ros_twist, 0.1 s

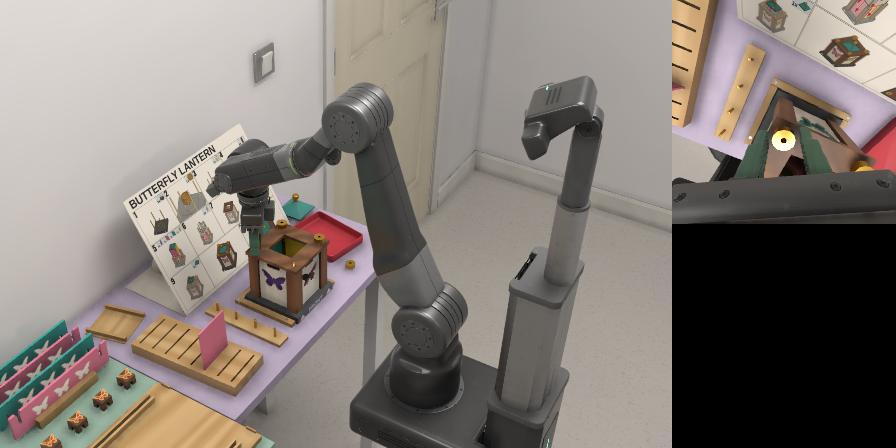R 525 -62 164, 1 0 -100, 51 -86 0, 34. Base. Camera -444 1200 1378, 42 -69 -59, -85 -52 1

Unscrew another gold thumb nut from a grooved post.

twist: {linear: {x: 0.000, y: 0.000, z: 0.000}, angular: {x: 0.00, y: 0.00, z: -2.20}}
gripper: {position: 0.034}
cmd_vel: {linear: {x: 0.000, y: 0.000}, angular: {z: 0.00}}
